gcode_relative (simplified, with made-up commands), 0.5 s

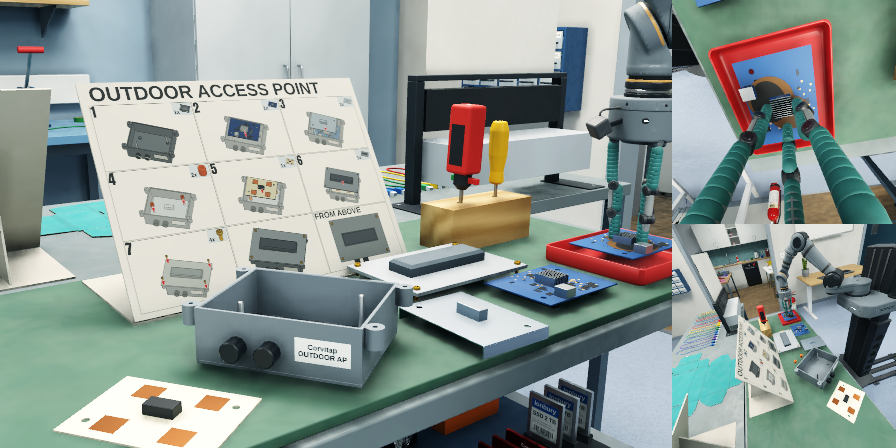R 469 -273 58, 0 0 -100, 87 50 0, 35. Camera -75 696 314, 77 -59 -24, -60 -80 1

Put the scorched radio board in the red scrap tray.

G91 G1 X-0.5 Y-0.7 Z-23.4 A0.0 B0.0 C0.0 S27.1
